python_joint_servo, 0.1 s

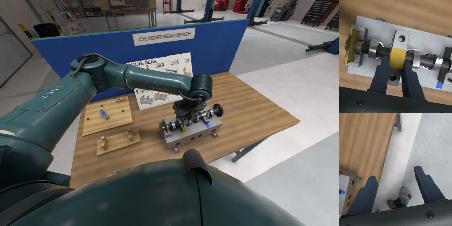R joints 76 80 -39 117 -93 116 62, 376 -418 389, 28 -15 -95, -51 -86 -1, 58. L joints 87 12 -94 102 -110 96 122, 433 10 181, 28 17 -94, 52 -85 0, 20. Torso joints 461. Base. Head 10 49. Camera 106 14 566, 65 12 -75, 18 -98 0
right.servo_j([1.326, 1.393, -0.684, 2.035, -1.624, 2.020, 1.076])
right.gripper.move(0.058)
left.servo_j([1.518, 0.210, -1.640, 1.788, -1.928, 1.684, 2.125])
left.gripper.move(0.020)
torso.move(0.461)
base.move(0.000, 0.000, 0.000)
head.move(0.177, 0.849)

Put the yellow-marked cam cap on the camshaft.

left.servo_j([1.508, 0.209, -1.649, 1.784, -1.940, 1.675, 2.126])
left.gripper.move(0.000)
